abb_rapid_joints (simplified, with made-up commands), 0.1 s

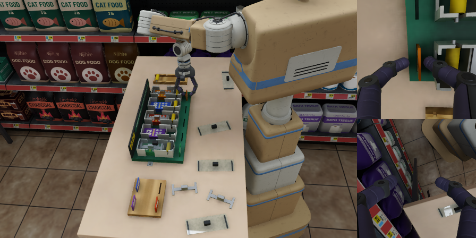R joints 102 25 -111 118 -70 2 47, 326 -189 177, 0 0 -100, -70 71 0, 54, tips 0 -36 146, 0 35 146. L joints 84 43 -122 104 -62 -3 37, 280 325 47, -19 1 -98, 37 93 -6, 20, tips 0 19 145, 0 -18 146. Torso joints 637. Base. Camera -806 622 1051, 67 -15 -72, -28 -96 -6
T_ROB_R: MoveAbsJ [102.3,24.6,-111.4,117.7,-70.4,2.5,46.5], v10, fine, tool0;
T_ROB_R: g_MoveTo 53.9;
T_ROB_R: Set_thumb [0.0,-35.6,145.8];
T_ROB_R: Set_index [0.0,34.9,146.4];
T_ROB_L: MoveAbsJ [84.3,43.1,-121.6,103.8,-62.1,-3.3,37.1], v10, fine, tool0;
T_ROB_L: g_MoveTo 20.1;
T_ROB_L: Set_thumb [0.0,18.6,145.5];
T_ROB_L: Set_index [0.0,-18.1,146.4];
Set_torso [637.2];
Set_base [0.0,0.0,0.0];

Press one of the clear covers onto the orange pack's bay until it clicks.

T_ROB_R: g_MoveTo 54.1;
T_ROB_R: Set_thumb [0.0,-35.1,145.8];
T_ROB_R: Set_index [0.0,35.7,146.4];
T_ROB_L: MoveAbsJ [87.2,44.4,-120.5,107.2,-64.8,-2.1,39.1], v150, fine, tool0;
T_ROB_L: g_MoveTo 20.4;
T_ROB_L: Set_thumb [0.0,18.4,145.4];
T_ROB_L: Set_index [0.0,-18.2,146.5];
Set_base [0.1,0.0,0.0];
